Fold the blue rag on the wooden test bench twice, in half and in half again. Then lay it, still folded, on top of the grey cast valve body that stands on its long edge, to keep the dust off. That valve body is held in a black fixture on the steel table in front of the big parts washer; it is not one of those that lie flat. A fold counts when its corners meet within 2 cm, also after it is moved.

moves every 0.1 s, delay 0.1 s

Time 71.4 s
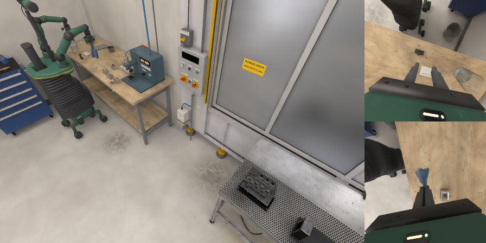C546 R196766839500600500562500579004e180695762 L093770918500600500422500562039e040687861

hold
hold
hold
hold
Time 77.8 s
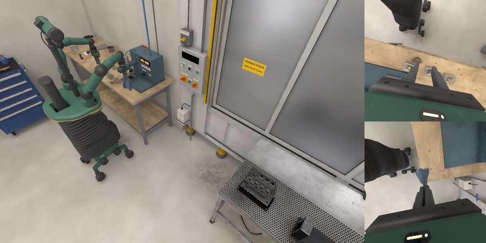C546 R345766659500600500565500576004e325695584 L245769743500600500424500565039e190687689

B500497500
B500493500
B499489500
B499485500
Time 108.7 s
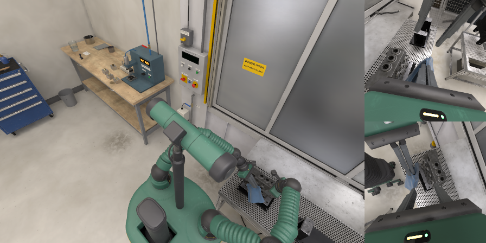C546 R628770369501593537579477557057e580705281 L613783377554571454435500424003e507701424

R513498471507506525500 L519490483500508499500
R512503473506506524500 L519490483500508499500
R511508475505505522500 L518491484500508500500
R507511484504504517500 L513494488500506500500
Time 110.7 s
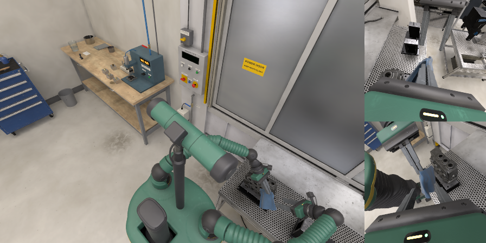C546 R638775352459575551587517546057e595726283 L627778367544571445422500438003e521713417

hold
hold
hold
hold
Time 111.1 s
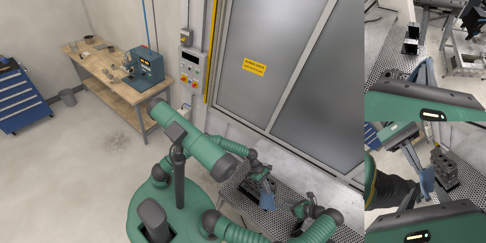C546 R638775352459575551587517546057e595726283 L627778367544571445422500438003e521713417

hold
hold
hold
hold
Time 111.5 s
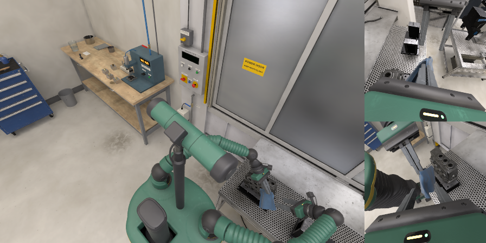C546 R638775352459575551587517546057e595726283 L627778367544571445422500438003e521713417

hold
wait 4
R497498501 L497498501
Re501504500 L496498501 B500498500
R496498502 L495498502 B500497500
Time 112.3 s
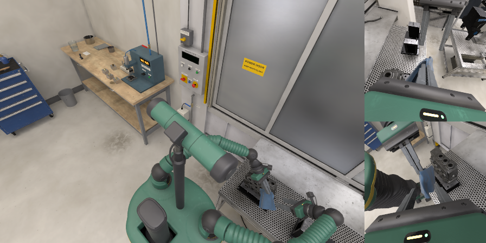C546 R637775352459575551587517546057e595726283 L627778367544571445422500438003e521713417

R495499502 L495499502 B501495500
R494499503 L494499503 B501494500
R493498504 L493498504 B501493500
R491498505 L492498505 B501492500
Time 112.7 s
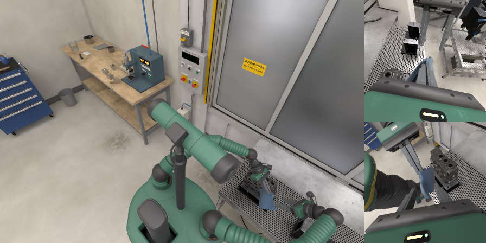C546 R637775352459576551587517546057e596726281 L627778367544571445422500438003e521712417

R489498506 L490498506 B501491500
R489498506 L489498506 B502490500
R489498507 L488498507 B502488500
R489498508 L488499508500500501500 B502487500
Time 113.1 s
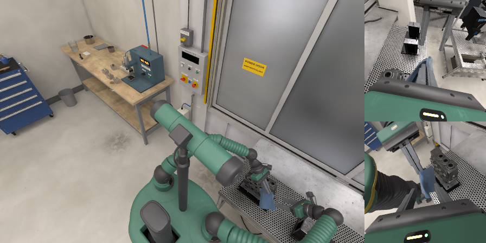C546 R637775352459576551587517546057e598725277 L627778367544571445422500438003e522710417

R488499508 L488499508 B501487500
R487498508 L487498508 B502486500
R485498509 L485498509 B502485500
R485498510 L485498510 B502485500
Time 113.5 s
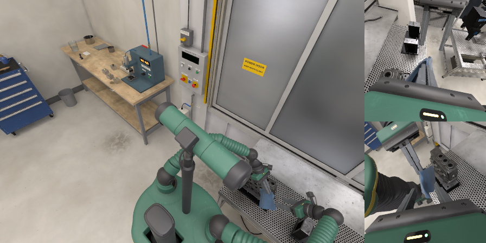C546 R637775352459576551587517546057e601723272 L627778367544571445422500438003e523708417

R485498510e498500497 L485499510 B502485499
R485498510 L484498510 B502484499
R484498510 L484498510 B502484500
R484498510 L484499510 B503484500
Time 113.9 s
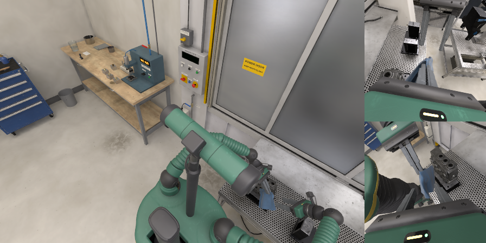C546 R637775352459576551587517545057e605722267 L627778367544571445422500438003e523705416

R484498510 L485499510 B503483500
R485498510 L485498511e489495504 B502483500
R486498510 L485498510e489495504 B502484500
R485498509 L484498509e489496506 B502484500
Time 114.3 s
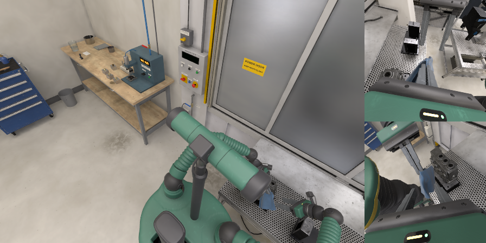C546 R637775352459576551587517545057e610720262 L627778367544571445422500438003e524702414

R484498510 L485498510e490496506 B502484500
R485499510 L486499510e490497506 B502485500
R487498509 L486499509e490498505 B502486500
R487498509 L487498509e491498505 B502487500
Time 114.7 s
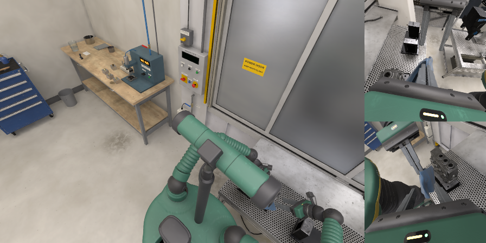C546 R637775352459576551587517545057e614719258 L627778367544571445422500438003e524700413

R487498508 L487498508e492498504 B502487500
R487498507 L488498508e492498504 B502488500
R489498507 L489499507e493498504 B502489500
R490498506 L490499506e494498503 B501490500
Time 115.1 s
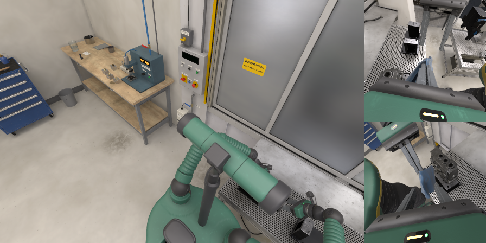C546 R637775352459576551587517546057e618717255 L627778367544571445422500438003e525699411

R491498506 L490499506 B501491500
R491498505 L491498505 B501492500
R492498504 L493498504 B501493500
R494499503 L494499503 B501495500
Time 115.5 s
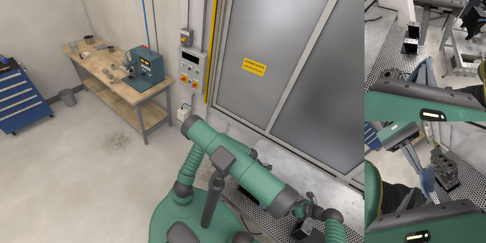C546 R637775352459576551587517546057e621716253 L627778367544571445422500438003e525698410

R496499502 L495498502 B501496500
R496498502 L496498502
L497498501
hold
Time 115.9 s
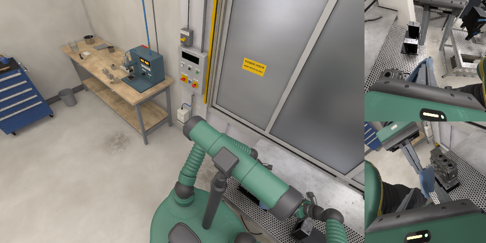C546 R637775352459575551587517545057e623716252 L627778367543571445422500438003e525698409

hold
hold
R499499500
hold
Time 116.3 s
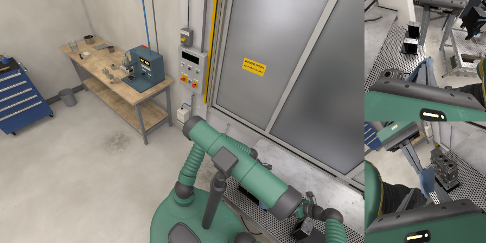C546 R637774352459576551587517546057e623716252 L627778367543571445422500438003e525698410

L498499500500500499500
hold
hold
hold
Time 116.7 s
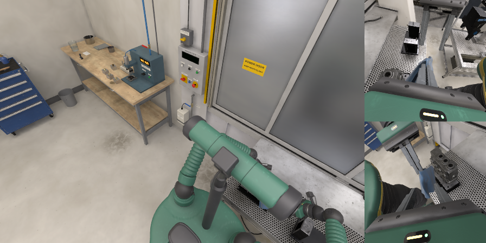C546 R637775352459575551587517546057e623716252 L627778367544571445422500438003e525698410

hold
hold
hold
L498498500
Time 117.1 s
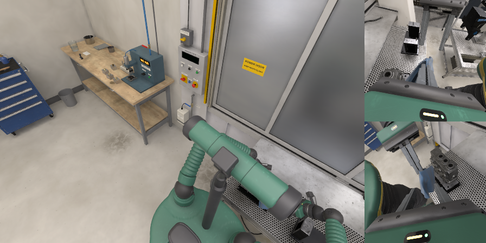C546 R637775352459575551587517546057e623716252 L627778367544571445422500438003e525698410

R498498500
Re499505501 Le499504498
Re498508502 L498498500e498507496
R499497500e498510502 Le497509495
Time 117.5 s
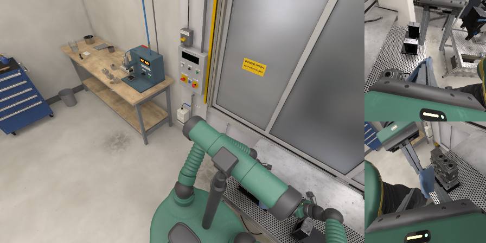C546 R637775352459575551587517546057e622716252 L627778367544571445422500438003e525698409

Re498510502 L499497500e497510495
Re497512503 Le497512494
Re497514503 Le496514494
Re497515503 Le496515494
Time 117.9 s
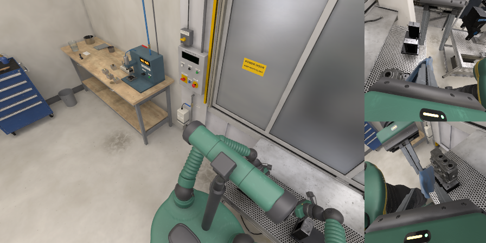C546 R637774352459576551587517545057e621721253 L627778367544571445422500438003e523702407

Re498515504 Le496515494
Re498515504 Le497515494
Re498514504 Le497515494
R498499500e498513504 Le498514495
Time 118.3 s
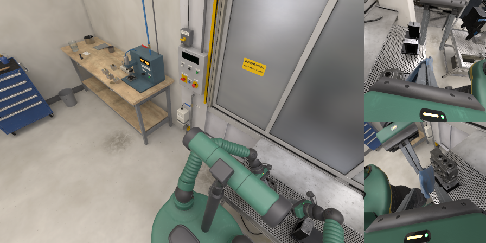C546 R637774352459576551587517545057e620727254 L627778367544571445422500438003e521708404

Re499511503 L498499500e499512496
Re500509503 Le499510497
R498499500e500507502 Le500508498
Re501505502
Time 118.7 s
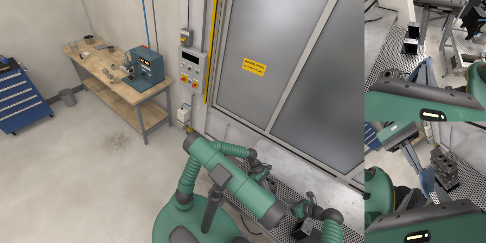C546 R637774352459576551587517545057e619731255 L627778367544571445422500438003e520713402

hold
hold
hold
hold
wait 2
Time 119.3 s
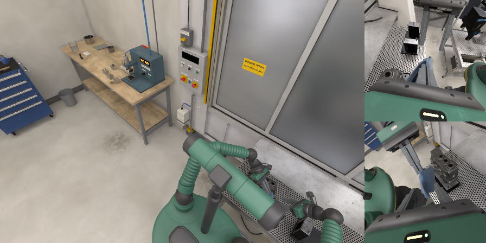C546 R637775352459575551587517546057e618732255 L627778367544571445422500438003e520714401

R499499500501500500474
R502498497504499502500 L496497502500498500500
R505496494508498504500 L495494504500496500500
R510497490513496506500 L493490506500494500500
R513499488517495508500 L492488508500493500500
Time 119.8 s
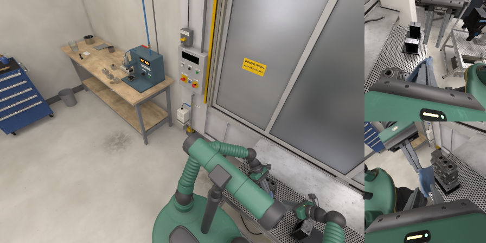C546 R639774351456571555586517548031e620736253 L626777368546571446424500435003e518713400

R515503489519494509500 L492487509500492500500
R515506492519494508500 L492486509500493500500
R512510496518495508500 L492485509500493500500
R509513500518495509500 L493484510499492500500
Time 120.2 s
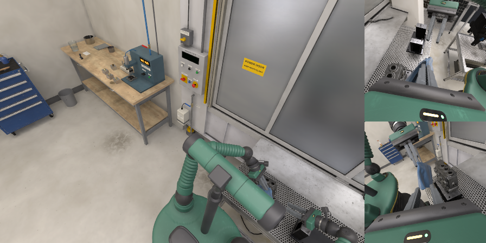C546 R646776347443549566580514559031e627753249 L623772371551571452431500427003e512708395

R505515505519494509500 L493484510500492500500
R500514509519494508500 L494484510500492500500
R494510513518495508500 L495483510500492500500
R489506515516496508500 L496483510500493499500
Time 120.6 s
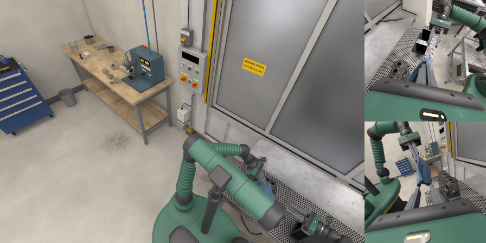C546 R648782348432521571573507568031e633773251 L621766376557571458440500420003e507704388

R488501512513497506500 L497486507500495499500
R491498508508498504500 L497491505500497500500
R495498504504499502500 L497495502500498500500
L498497501
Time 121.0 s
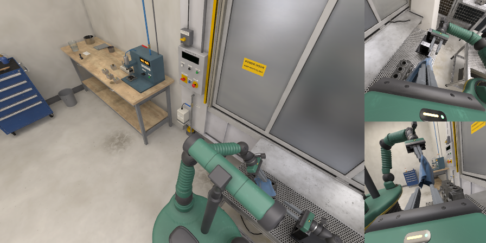C546 R645784353428501569569500572031e635785254 L620761379560571463447500415003e505703382

hold
R498498499
hold
hold
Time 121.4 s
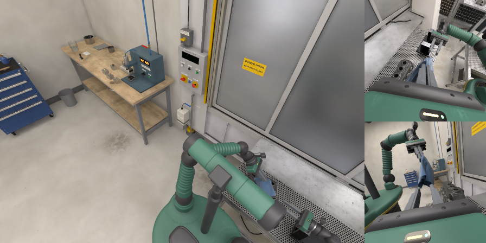C546 R645784353428500569569500572031e635786255 L620760379560571463448500415003e504702382

hold
hold
hold
hold
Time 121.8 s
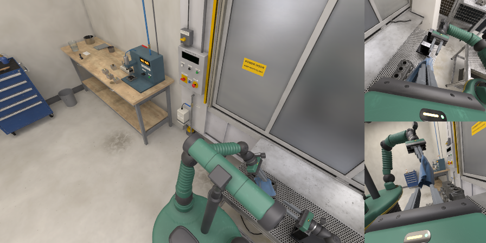C546 R644784353428500569569500572031e635786255 L620760379560571463448500415003e504702382

hold
hold
hold
hold
hold
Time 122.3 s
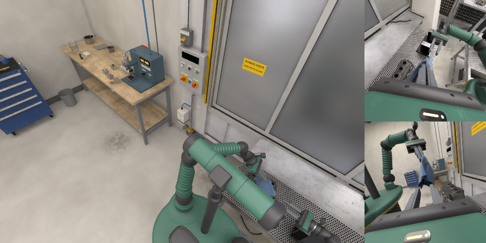C546 R644784353428500569569500572031e635786255 L620760379560571463448500415003e504702382

hold
R492495501503500502500 L498493500
R485491502506500505500 L498488500
R477487502509500509500 L497482499
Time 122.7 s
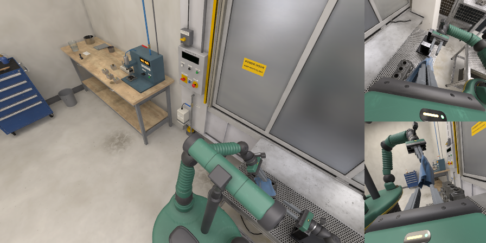C546 R644783354428498569569500572031e635787254 L621760379560571463448500415003e504702381

R473484503511500511500 L497477499
R472482506512500512500 L498475500
R473481508512500512500 L498476500
R475481511512500512500e490533503 L499477500
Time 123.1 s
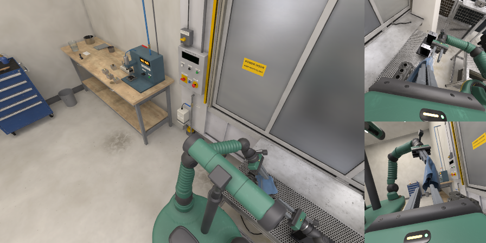C546 R634777355430477567569500572031e630796250 L620751379560571464448500415003e505702379

R478482511511500511500 L498478500
R483486509509499509500 L498483501
R489490506506500506500 L498488500
R494495504
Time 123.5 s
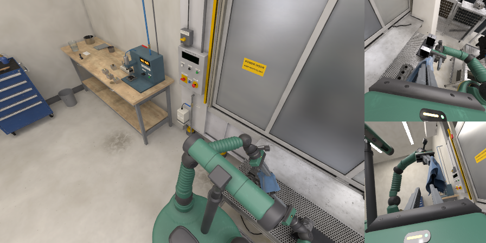C546 R625771359435456562569500573031e627808252 L620743379560571464448500415003e505702379

L498497500
hold
hold
hold
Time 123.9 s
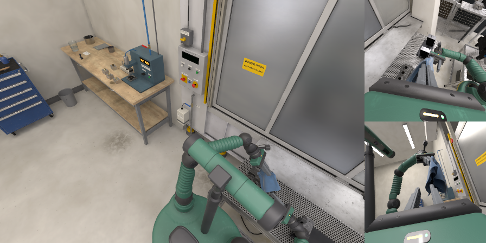C546 R624770360436453561569500572031e626810253 L620742379560571463448500415003e505702379

hold
hold
hold
hold
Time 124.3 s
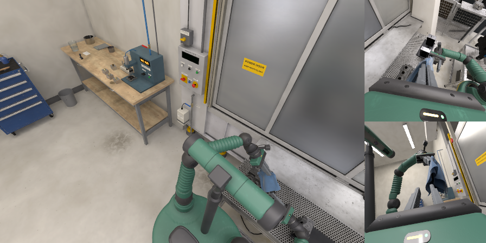C546 R624770360436453561569500572031e626810253 L620742379560571463448500415003e505702379

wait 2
R495498503
R492497506
R490495508
R489493509
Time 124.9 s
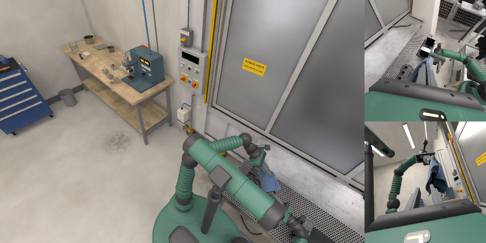C546 R622769362436453561569500572031e626810253 L620742379560571463448500415003e505702379

R488491510
R489491509
R491493508
R492494505
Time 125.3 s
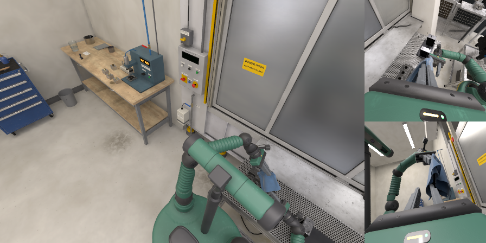C546 R618766365436453561569500572031e627810254 L620742379560571463448500415003e505702379

R495496503
hold
hold
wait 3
R502496499
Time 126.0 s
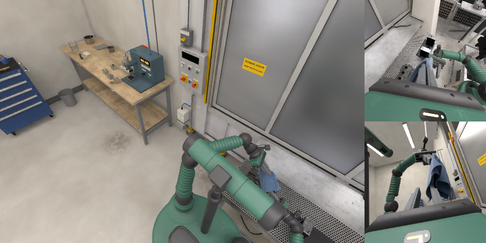C546 R617766367436453561569500572031e628810255 L620742379560571463448500415003e505702379

R505493499
R507491498
R508489497
R509487496
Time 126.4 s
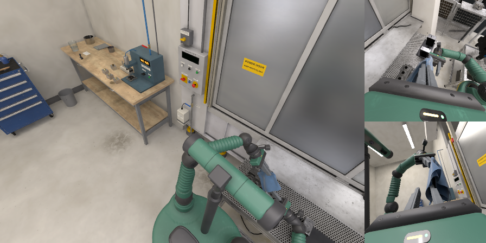C546 R620763366436453561569500572031e629808255 L620742379560571463448500415003e505702379

R509487496
R507487496
R504488497 L498499500499500499500
R504493497499500498500 L498501499498501496500
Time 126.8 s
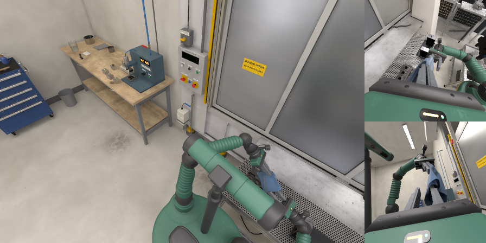C546 R624758364436453561569500572031e630805255 L620742379560571463448500415003e505702379

R504498497497500497500 L498504499496502493500
R506500496494500495500 L498507500492503489500
R507500496493500493500 L498509501490505486500
R508500497492500491500 L498510502489505485500
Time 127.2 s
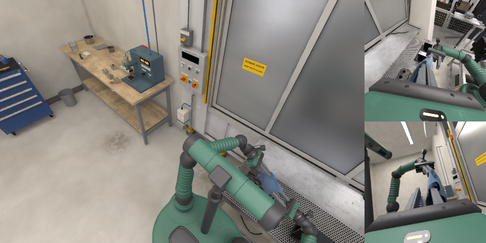C546 R627758363433461564569500572031e632800254 L621744379567560456445500417003e503702379

R507499498492500491500 L498510501489505485500
R507498497492500492500 L497510501489505485500
R506497497492500492500 L497510500489505486500
R505497498492500492500 L498511500488504486500
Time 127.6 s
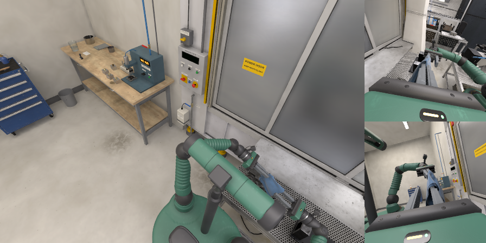C546 R630758362430477567569500572031e634789253 L620749379574536443438500421003e497707395

R505496499492500492500 L498511500488504486500
R504496500492500492500 L498510500488505487500
R502496501493499492500 L498510500489505488500
R501496501495500494500 L498508500492503491500
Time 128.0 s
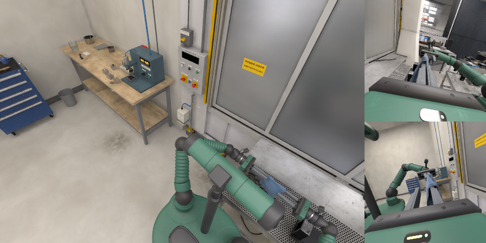C546 R633757361428493569569500572031e635779254 L620754379574510433433500426003e494723417

R501497500496500497500 L498504500495502494500
hold
R499498499500500499500 L498499499499500499500
hold
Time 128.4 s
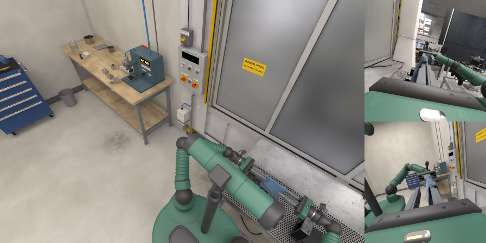C546 R634757362427500569569500573031e636773255 L620756379573500431431500427003e495734427

hold
hold
hold
hold
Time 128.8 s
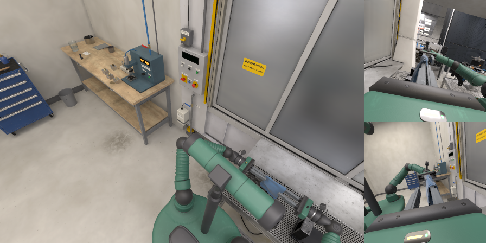C546 R634757362427500569569500573031e636773255 L620757379573500432432500427003e495734427

L498498500
hold
hold
hold
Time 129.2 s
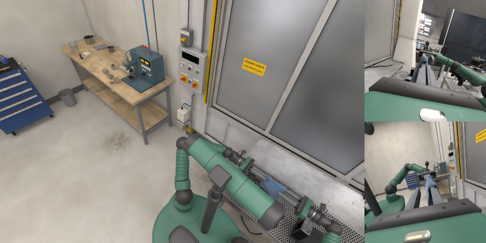C546 R634757362427500569569500573031e636773255 L620757379573500432432500427003e495734427

hold
R499499501500500500470
R501499503
R501498504
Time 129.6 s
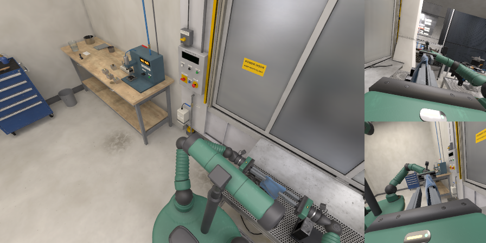C546 R634757362427500569569500573017e636773255 L620756379573500432432500427003e495734427

R501498503
R501498503
R501499502
R500499502
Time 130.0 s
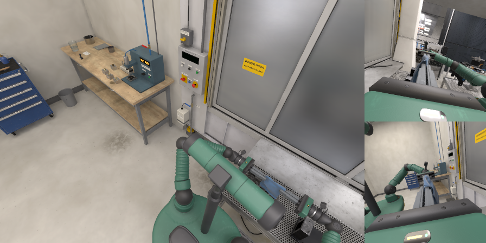C546 R635757363427500569569500573003e637773257 L620756379573500432432500427003e495734427

R500498502
R500498502
R499499501 L498499500
R498503502 L498502502
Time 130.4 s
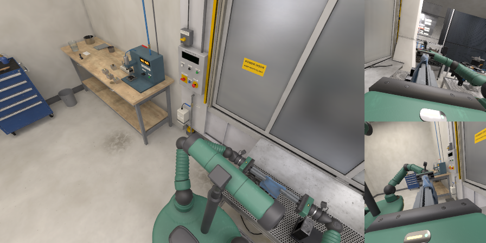C546 R636757364427500569569500573003e637773258 L620757379573500432432500427003e495734427

R498507505 L498507504
R497514509 L497515509
R496521513 L496522513
R496528517 L496527517
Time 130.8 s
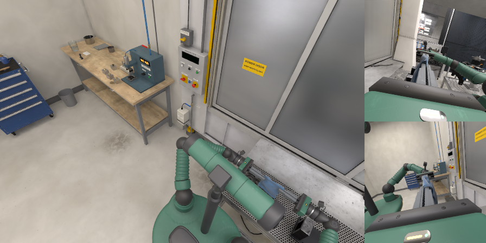C546 R636761367427499569569500573003e638775259 L620762382573500432432500427003e495736428

R496531519 L496531519
R497532520 L497532520
R498531520 L498531520
R502528520 L502528520
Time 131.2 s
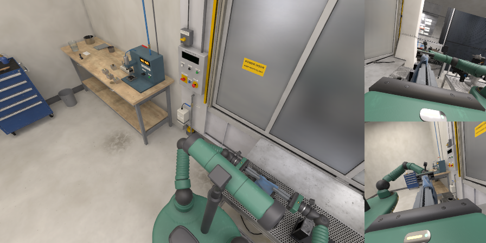C546 R635775375427499568568500573003e640781263 L619775390573499432432500427003e496745433

R507523519498500500500 L507524520500500501500
R512516520494501503500 L512517520496500506500
R516510521489501508500 L516510520492500511500
R518505520484501513500 L518505520487500516500
